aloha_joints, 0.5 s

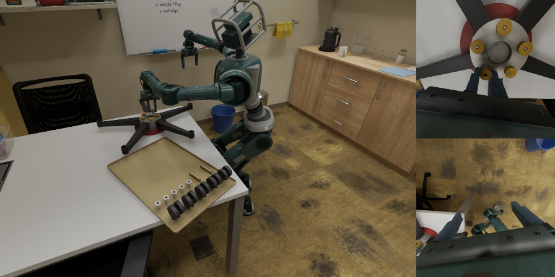R joints 111 80 -87 109 -79 111 -104, 368 -401 232, 1 0 -100, -70 -72 -1, 110. L joints 89 17 -89 74 89 -91 163, 536 64 94, 0 0 -100, 96 29 0, 25. Torso joints 247. Base. Camera 84 1297 733, 8 -83 -56, -100 -9 -1
[1.560, 0.302, -1.551, 1.283, 1.553, -1.584, 2.846, 0.22, 1.937, 1.395, -1.519, 1.909, -1.370, 1.929, -1.819, 1.00, 0.247, 0.000, 0.000, 0.000]

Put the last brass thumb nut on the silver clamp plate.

[1.546, 0.305, -1.567, 1.285, 1.546, -1.559, 2.527, 0.18, 1.930, 1.400, -1.524, 1.915, -1.376, 1.918, -1.820, 1.00, 0.251, 0.000, 0.000, 0.000]
